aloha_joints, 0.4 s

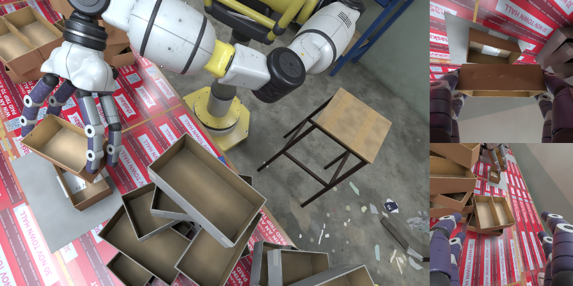R joints 10 69 34 105 106 -88 34, 616 -666 257, 61 55 -57, 79 -44 43, 202, tips 30 -117 235, 29 116 235, -29 116 235, -29 -116 235. L joints 92 -7 -73 63 -141 97 147, 946 -93 180, 68 17 -71, -3 98 20, 189, tips 30 107 237, 29 -108 237, -29 -103 237, -29 102 238. Torso joints 499. Camera 1055 262 762, -47 -8 -88, -48 86 18
[1.607, -0.119, -1.267, 1.101, -2.459, 1.691, 2.569, 0.94, 0.030, 0.107, 0.237, 0.029, -0.108, 0.237, -0.029, -0.103, 0.237, -0.029, 0.102, 0.238, 0.177, 1.203, 0.600, 1.835, 1.851, -1.538, 0.596, 1.00, 0.030, -0.117, 0.235, 0.029, 0.116, 0.235, -0.029, 0.116, 0.235, -0.029, -0.116, 0.235, 0.499]

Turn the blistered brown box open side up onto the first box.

[1.563, -0.192, -1.253, 0.968, -2.561, 1.684, 2.884, 0.86, 0.030, 0.099, 0.239, 0.029, -0.099, 0.240, -0.029, -0.089, 0.240, -0.029, 0.092, 0.240, 0.178, 1.203, 0.601, 1.837, 1.851, -1.537, 0.598, 1.00, 0.030, -0.117, 0.235, 0.029, 0.116, 0.235, -0.029, 0.116, 0.235, -0.029, -0.116, 0.235, 0.499]
